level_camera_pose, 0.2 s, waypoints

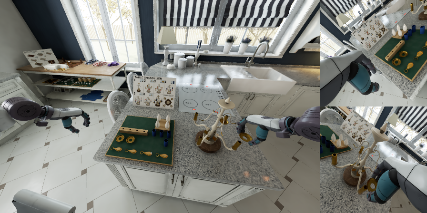R 440 465 325, -1 100 0, -14 0 99, 51, tips 22 22 153, 30 92 155, 6 93 154. L -463 493 407, -1 100 0, -47 0 -88, 34, tips 21 -31 153, 30 -85 155, 6 -85 155. Base. Head 13 40. Camera 695, 0 64 77, 100 0 0
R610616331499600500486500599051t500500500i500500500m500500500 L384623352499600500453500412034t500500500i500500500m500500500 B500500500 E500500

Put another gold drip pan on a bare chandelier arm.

R613619333500600500489500599036t500506499i500496499m500498500 L384623352499600500453499412034i500501500 E499500
